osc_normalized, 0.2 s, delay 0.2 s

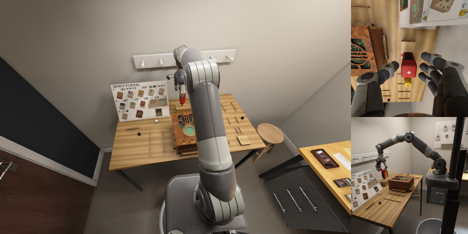R 752 39 228, 5 -2 -100, 100 5 5, 54, tips 0 -40 176, 30 37 178, 0 37 178, -30 37 178. Base. Head -5 50. Camera 16 150 822, 63 -6 -77, -9 -100 0

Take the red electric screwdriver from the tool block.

[0.002, -0.002, -0.053, 0.000, 0.000, 0.000, 0.28, 0.000, 0.000, 0.000, 0.000, 0.000, 0.000, 0.000, 0.000, 0.000, 0.000, 0.000, 0.000, 0.000, 0.000, 0.000, 0.000, 0.000]
